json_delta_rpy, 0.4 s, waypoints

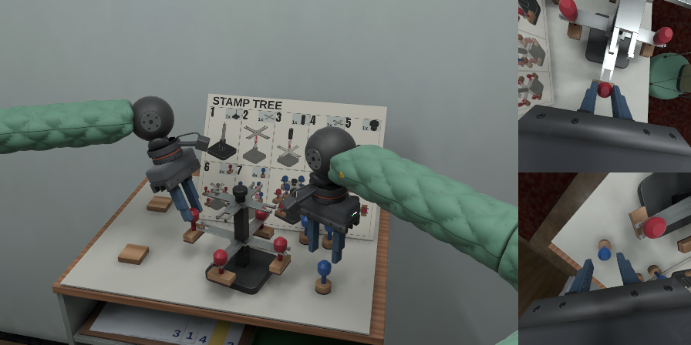R 771 -171 104, 0 0 -100, 35 94 0, 43. L 778 117 122, -3 -37 -93, -100 9 0, 25. Camera -49 -377 726, 81 34 -48, 37 -93 -1

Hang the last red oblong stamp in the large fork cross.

{"right": {"position": {"x": 0.1, "y": -1.2, "z": -5.5}}, "left": {"position": {"x": -0.5, "y": -5.3, "z": -0.6}, "grip": 0.00}}
